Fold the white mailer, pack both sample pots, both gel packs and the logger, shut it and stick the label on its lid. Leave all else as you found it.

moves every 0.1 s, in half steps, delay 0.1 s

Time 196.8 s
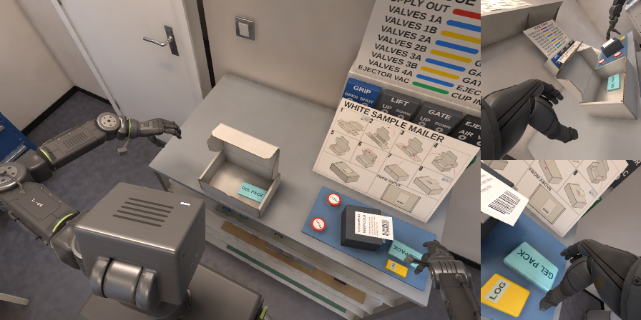C557 R630741316500600500557500582081t513491604i518587605m503587606r490587603l476586587e592658238 L431703405541590511413543476058t513496605i518425605m503425605r489425602l477424591e355655336

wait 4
R498498499
hold
hold
R496510501t500507501i500495501m500495500r500496499l500496502
R495524502t500513501i500490501m500490500r500490499l500491504
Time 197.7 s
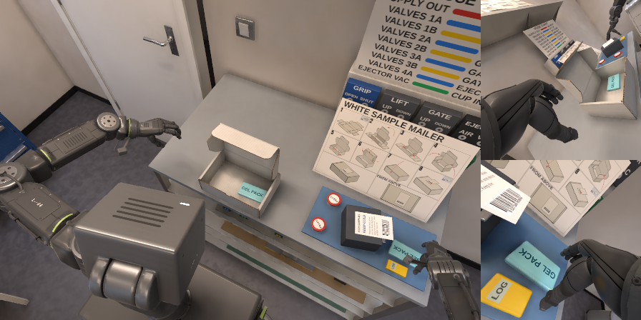C557 R629742316500600500557500582081t513492604i518586605m503587606r490587603l476586587e592658238 L431703405541590511413543476058t513496605i518425605m503425605r489425602l477424591e355655336

R497532503t500513500i500491500m500489500r500489500l500490504
R497534501t500509499m500489499r500488500l500488502
R498524499t500509500i500499498m500488500r500488500l500495500
Ri500495499m500489500r500490500
Rt500501500i500491499m500501500r500499500l500497500
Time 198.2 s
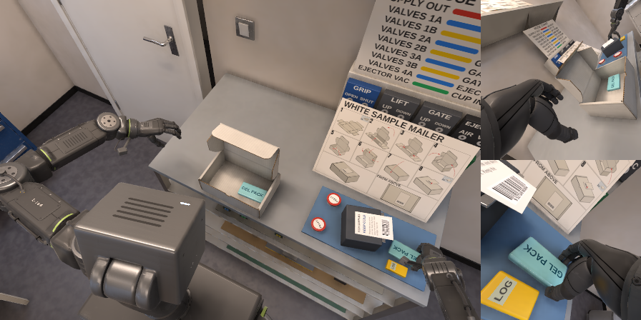C557 R629748316500600500557500582054t513507605i518575606m503572605r490569602l477570592e592660241 L431703405541590511413543476058t513496605i518425605m503425605r489425602l477424591e355655336

Rt500499500i500490500r500502500l500496500
Rt500510499i500499500m500496499r500499500l499500500
Rt501522497i500495500m500493499l500502500
Rt502530494i499491499m500491499r500496500
Rt502528495i499489499
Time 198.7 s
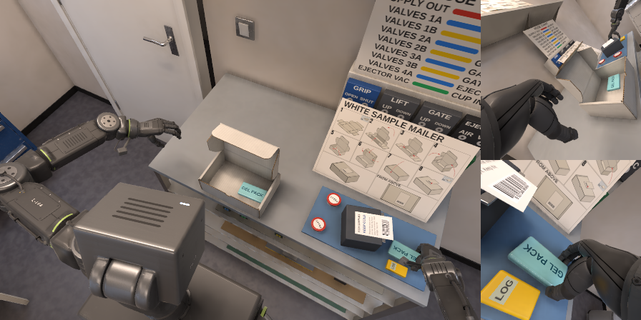C557 R629748316500600500557500582050t513509604i518572605m503572605r489567602l477569592e592660242 L431703405541590511413543476058t513496605i518425605m503425605r489425602l477424591e355655336

Rt502528494i499486499m500488498r500497499l500498500
Ri500485499r500497499
R501498498m501487498l500498500
R503482497
R503460497
R506436496
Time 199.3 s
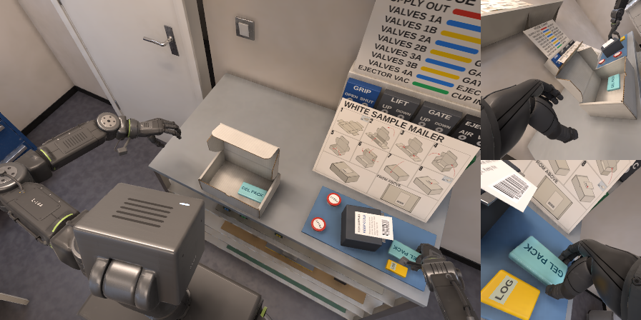C557 R629748316500600500557500582050t513510604i518572605m504572605r489564601l477567592e592660241 L431703405541590511413543476058t513496605i518425605m503425605r489425602l477424591e355655336

R504418495
R501408496
R499402497
R496402501
R492406504
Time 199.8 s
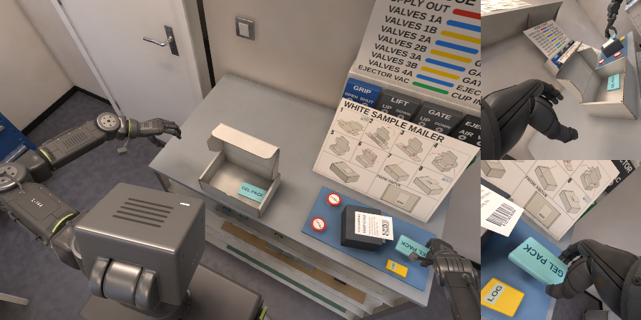C557 R630733316500600500557500582050t513510604i518572605m504572605r489563601l477567592e591656234 L431703405541590511413543476058t513496605i518425605m503425605r489425602l477424591e355655336

R493430502
R494460500
hold
hold
hold
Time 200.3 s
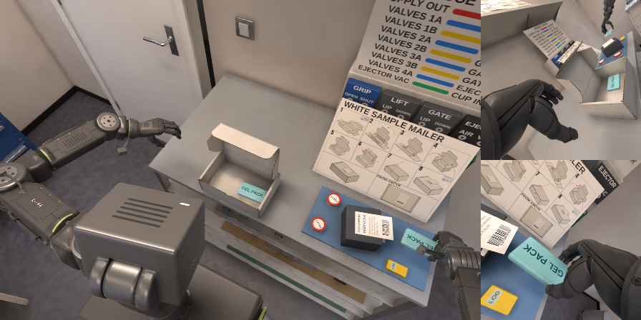C557 R629721316500600500557500582050t513510604i518572605m504572605r489563601l477567592e590655230 L431703405541590511413543476058t513496605i518425605m503425605r489425602l477424591e355655336

hold
R455498511500498500500
R413500523500496500500
R376500536
R362502539500496500500
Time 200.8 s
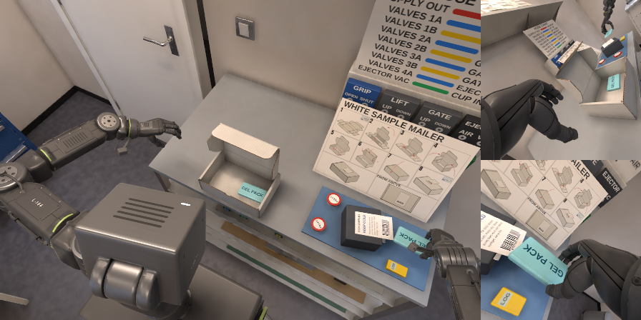C557 R622721318500600500556500583050t513510604i518572605m504572605r489563601l477567592e590655229 L431703405541590511413543476058t513496605i518425605m503425605r489425602l477424591e355655336

R358502540502494501500
R356502539502494501500
R356500539502494501500
R358500540499494502500
R357500541499494502500e514498573
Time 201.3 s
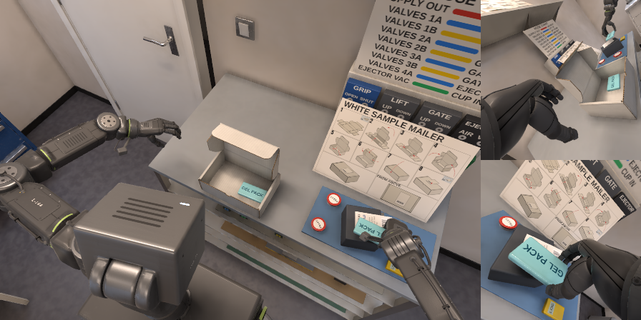C557 R594721327501600500553500585050t513510604i518572605m504572605r489563601l477567592e591655233 L431703405541590511413543476058t513496605i518425605m503425605r489425602l477424591e355655336

R357502541499494502500e512496590
R356502539502494501500e508494601
R356502539502494501500e503500610
R358500540502494501500e494506621
R358502540e486510631
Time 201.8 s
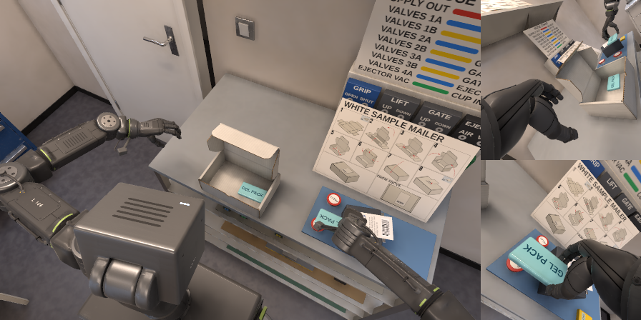C557 R566722335500600500550500587050t513510604i518572605m504572605r489563601l477567592e593655250 L431703405541590511413543476058t513496605i518425605m503425605r489425602l477424591e355655336

R356502539499494502500e474510642
R356502539499494502500e462494650
R356502539499494502500e444472660 Le501502503
R358500538500494500500e422450667
R358500538502494501500e402438664
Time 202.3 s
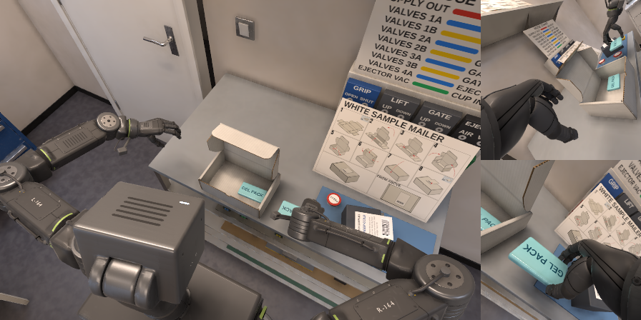C557 R538723343500600500547500588050t513510604i518572605m504572605r489563601l477567592e588655278 L431703405541590511413543476058t513496605i518425605m503425605r489425602l477424591e355655336

R360500538500494500500e384430655
R364502546500494500500e368430641
R369502556e357434624
R382504572e361458600
R393504589
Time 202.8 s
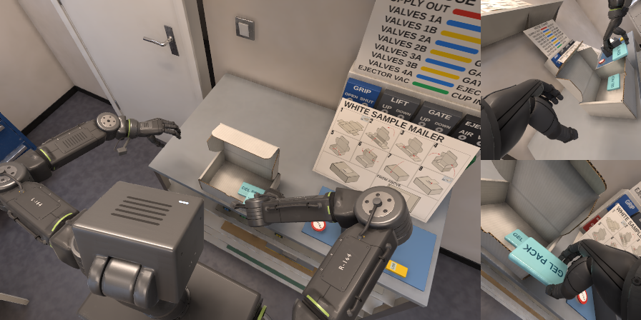C557 R510723353500600499544500590050t513510604i518572605m504572605r489563601l477567592e565642309 L431703405541590511413543476058t513496605i518425605m503425605r489425602l477424591e355655336

R402506600
R408508607e406546553
R411510610e420578543
R416518608e426604535 Le503500503
R434542599e437628520
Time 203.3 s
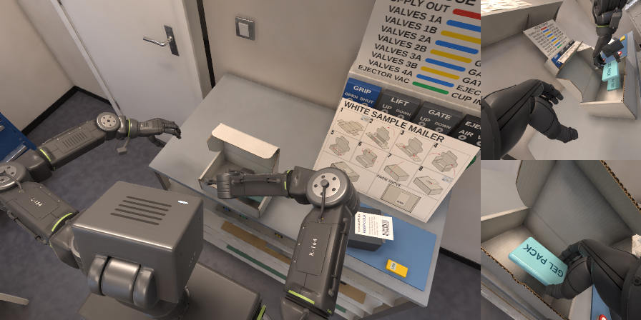C557 R491725374500600499544501590050t513510604i518572605m504572605r489563601l477567592e544645322 L431703405541590511413543476058t513496605i518425605m503425605r489425602l477424591e355655336

R456570586e442642507
R480596561e454648492
R497610537504500501500e465644479
R507602515e475622474
R509584503e482594474
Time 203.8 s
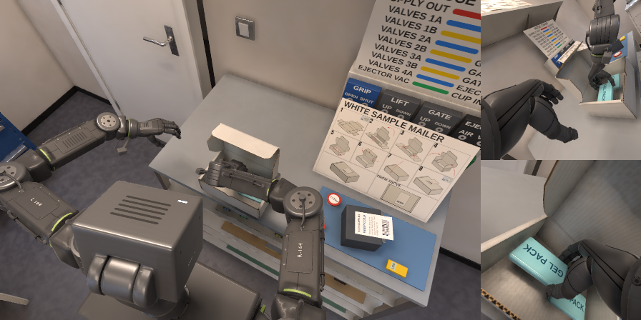C557 R483740389499600499543501590050t513510604i518572605m504572605r489563601l477567592e533671324 L431703405541590511413543476058t513496605i518425605m503425605r489425602l477424591e355655336

R509554499e488560481
hold
hold
R505504498
hold
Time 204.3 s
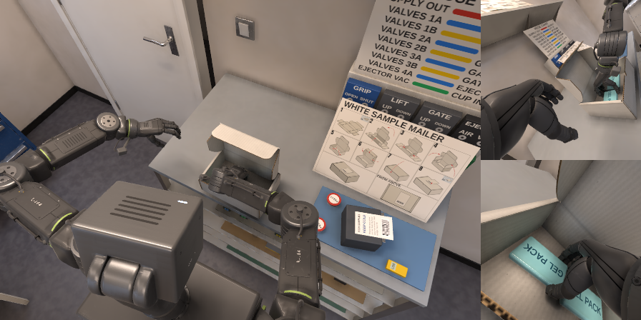C557 R484749389499600500543500590050t513510604i518572605m504572605r489563601l477567592e530683321 L431703405541590511413543476058t513496605i518425605m503425605r489425602l477424591e355655336

hold
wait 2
R503498497
R504498495
hold
hold
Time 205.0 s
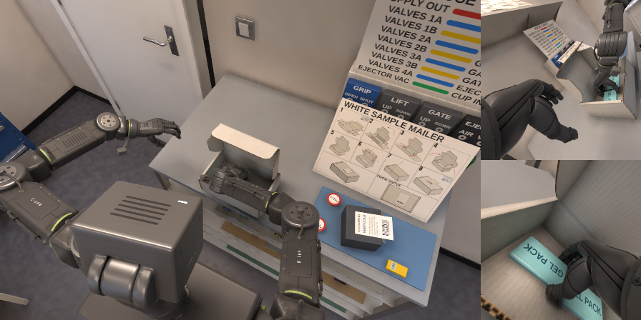C557 R484749389499600500543500590050t513510604i518572605m504572605r489563601l477567592e531683320 L431703405541590511413543476058t513496605i518425605m503425605r489425602l477424591e355655336

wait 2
Rt500514498i500492500m500493499
Rt500499500i500499500m500499500
Ri500501500m500501500r500501500l500501500
Rt500499500i500502500m500502500r500502500l500502500
Rt500499500i500503500m500503500r500503500l500503500
Rt500498500i500503500m500503500r500504500l500503500
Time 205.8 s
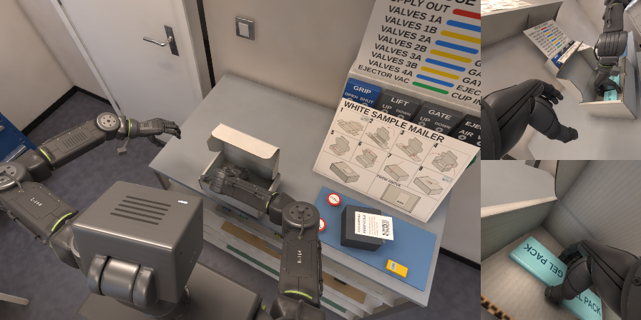C557 R484749389499600500543500590054t513507604i518574606m504574605r489565601l477568592e531683320 L431703405541590511413543476058t513496605i518425605m503425605r489425602l477424591e355655336

Rt500492500i500507500m500506500r500512501l500510498
Rt500493500i500504500m500504500r500512501
Rt500496500i500501500m500501500
Ri499498500
Rl500501500
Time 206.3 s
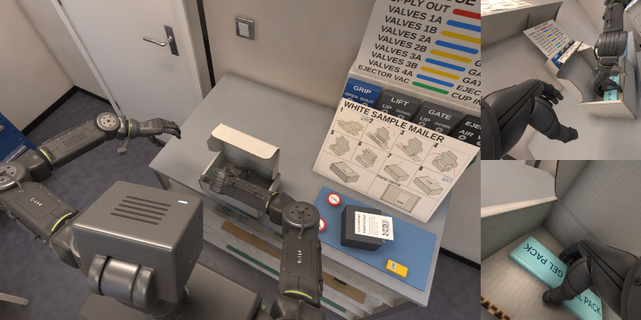C557 R484749389499600500543500590066t513500605i518579606m504579605r489578602l477579590e531683320 L431703405541590511413543476058t513496605i518425605m503425605r489425602l477424591e355655336

Ri500499500
R499486496e497504501
R499462496e504504499
R499430491
R499400485e525454513
R506386466e544406520
